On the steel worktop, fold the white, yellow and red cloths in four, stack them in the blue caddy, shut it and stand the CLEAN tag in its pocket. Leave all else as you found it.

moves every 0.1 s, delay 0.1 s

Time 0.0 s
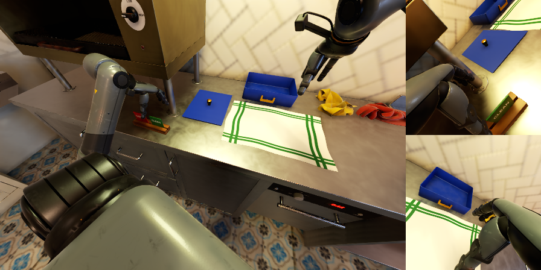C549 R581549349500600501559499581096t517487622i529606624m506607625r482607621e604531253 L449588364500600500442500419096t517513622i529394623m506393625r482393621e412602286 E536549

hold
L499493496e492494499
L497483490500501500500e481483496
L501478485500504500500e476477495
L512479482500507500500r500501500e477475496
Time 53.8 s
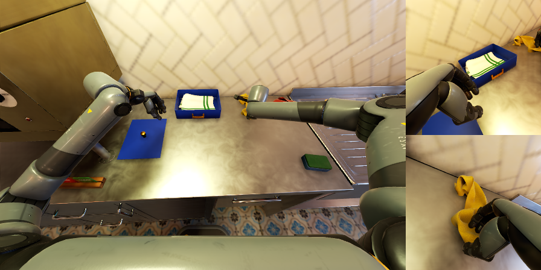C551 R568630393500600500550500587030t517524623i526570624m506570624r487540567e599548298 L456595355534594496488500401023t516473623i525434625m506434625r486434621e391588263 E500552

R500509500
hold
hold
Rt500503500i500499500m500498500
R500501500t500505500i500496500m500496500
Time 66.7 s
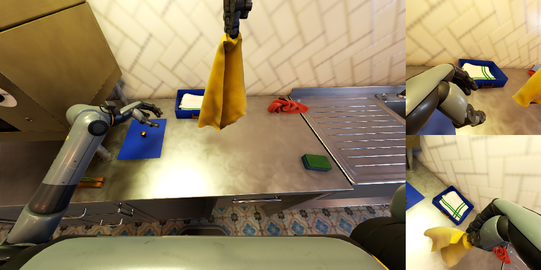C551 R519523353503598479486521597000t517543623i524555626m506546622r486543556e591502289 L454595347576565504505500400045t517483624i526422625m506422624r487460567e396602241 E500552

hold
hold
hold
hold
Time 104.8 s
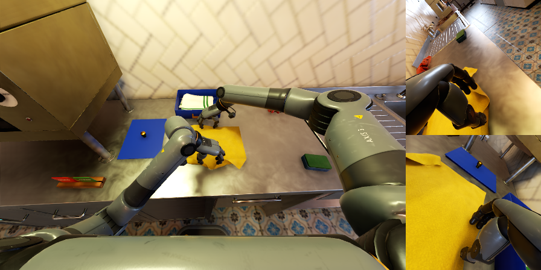C551 R508633374500600500400500509051t518514624i527580624m506582625r487540567e580552308 L509625316500600500401500487051t517487624i527420624m506420625r487459567e431617258 E500552

R497493490t499500500m500498499 L502510514
Rm500498499 L500504507
hold
L500500500
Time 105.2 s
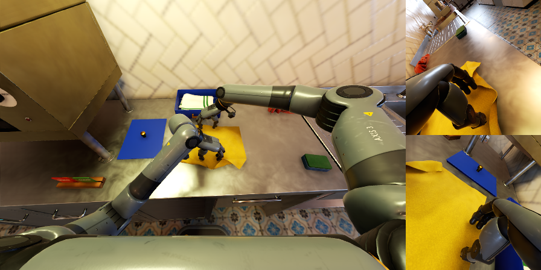C551 R507630371500600500400500509050t517514624i527580624m506581625r487540567e582549308 L510629322500600500401500489051t517487624i527420624m506420625r487459567e432616261 E500552

hold
R500499500
hold
L500500498
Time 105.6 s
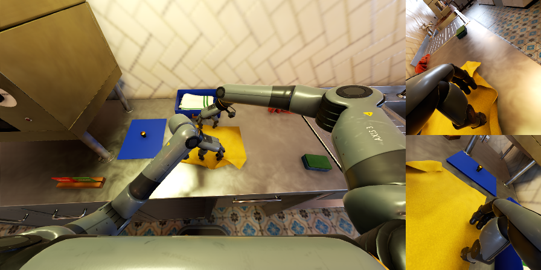C551 R507630371500600500400500509050t517514624i527580624m506581625r487540567e582549308 L510629322500600500401500489051t517487624i527420624m506420625r487459567e432616261 E500552

R500499500
hold
hold
hold
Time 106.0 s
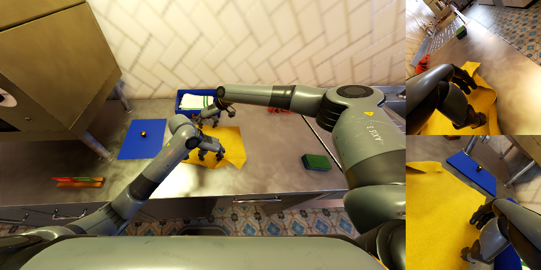C551 R507630371500600500400500509050t517514624i527580624m506581625r487540567e582549308 L510629322500600500401500489051t517487624i527420624m506420625r487459567e432616260 E500552

R499504500 L500507503500506500500
R499509501 L500514506500510500500
R499513501 L500517506500508500500
R499514501 L500517504500505500500
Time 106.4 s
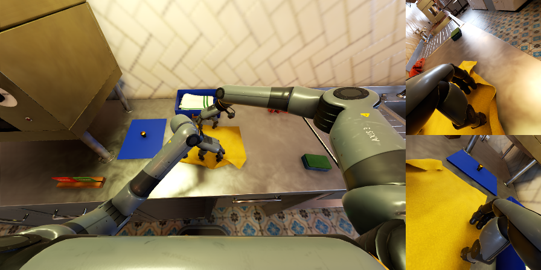C551 R507632372500600500400500509050t517514624i527580624m506581625r487540567e581550308 L510633323500600500400500498051t517487624i527420624m506420625r487459567e432615262 E500552

R500509500 L500510501
R502507499 L499507500
Lt500499500i500500501
Rt501500500
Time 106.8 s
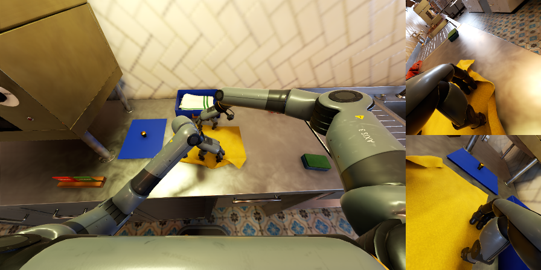C551 R507634373500600501400500509050t516514624i527580624m506580624r487540567e580552309 L510635324501600501400501502050t517487624i527420624m506421624r487459567e432615264 E500552

Rt501503500i500498501m500498501 Lt500497500i500502501m500502501
Rt501505500i500495501m500496501 L499508501499500501500t500495500i500505500m500504500
Lm500505500
Rt500505500i499495500m500495500 Lt500495500i499505500m500505500
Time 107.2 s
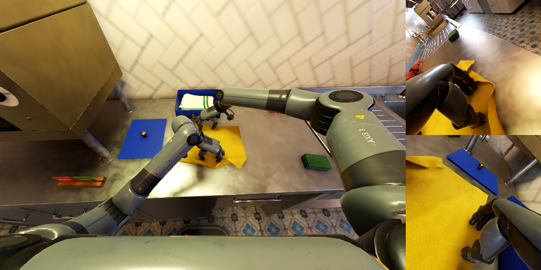C551 R506634373500600501400499509045t517516624i526578625m506577624r487540567e580552309 L510635324501600501400501502047t516486624i526422625m506423624r487459567e432615264 E500552

Rt500504500i499494499m500495500 Li500505500m500505500
Rt500504500i499494499m500495500 Lt501495500i500505500m500505500
Rt500504500i499495500m500495500 Lt501495500i500505500m500505500
Rt500504500i500496500m500496500 L498508502t501495500i500505500m500505500
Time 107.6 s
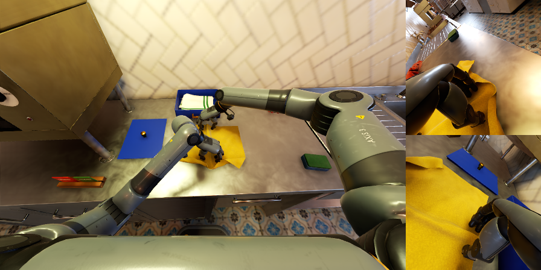C551 R507634373500600501400500509035t517519624i526572624m506571624r487540567e580552309 L510635324501600501400501502040t516484624i526426625m506429624r487459567e432615264 E500552

Rt500504500i500496500m500496500 Lt501494500i500505500m500505500
Rt500505500i500496500m500496500 Li500505500m500505500
Rt500505500i500496500m500496500 Lt500494500i500504500m500505500
Rt500505500i500496500m500496500 Lt500493500i500504500m500505500
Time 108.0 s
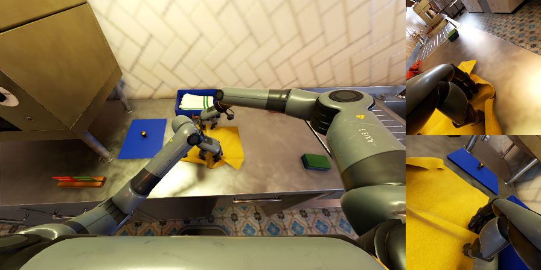C551 R507634373500600501400500509028t516522624i525567624m506566624r487540567e580552309 L510635324500600501400500502032t516482624i525432624m506435624r487459567e432615264 E500552

Rt500505500i500496500m500496500 Li500504500m500505500
Rt501506500i500496500m500496501 Lt501492499i500504500m500505500
Rt501506500i500496501m500496501 Lt501491499i500504500m500505500
Rt501506500i500496500m500496500 Li500503500m500505500
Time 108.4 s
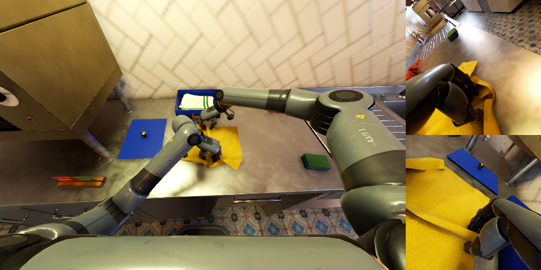C551 R507634373500600501400500509016t516528624i525562625m506560624r487540567e580552309 L510635324500600501400500502021t516477624i525438624m506442624r487459567e432615265 E500552

Rt500506500i500495500m500495500 Lt501493500i500503501m500505500
Rt500506500i499494500m500495500 Lt501493500i500503501m500505500
Rt500506500m500495500 Li500504500m500505500
Rt500506500i499494500m500495500 L499508501t500492500i500505500m500505500
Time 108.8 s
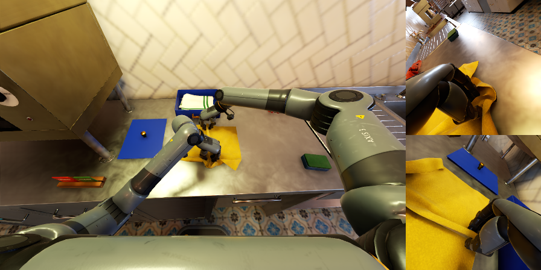C551 R507634373500600501400500509005t516533624i524556625m506554624r487540567e580552309 L510635324500600501400500502012t516473624i525442625m506447625r487459567e432615265 E500552

Rt500506500i499494500m500495500 Lt500492499i500505500m500505500
Rt500507499i499494499m500495500 Lt500491499i500505500
Rt501509497m500497498 Lt501490499i500505500
Rt503522492i499489496m500491495r500500498 Li500505500
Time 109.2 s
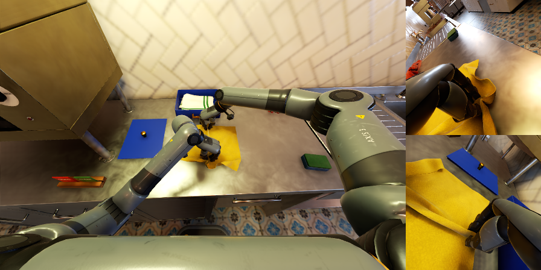C551 R507634373500600501400500509000t516535625i524552625m506551625r487540567e580552309 L510635324500600501400500502004t516470624i524447625m506452625r487459567e432615265 E500552

Rt504532486i499484493m500486492r500500497 Lt501490499i500504499
Rt505534484i499482492m500485491 Lt501489499
Rr500500497 Lt501488499
Rr500500497 Lt501486496i500503499m500504498r500500499
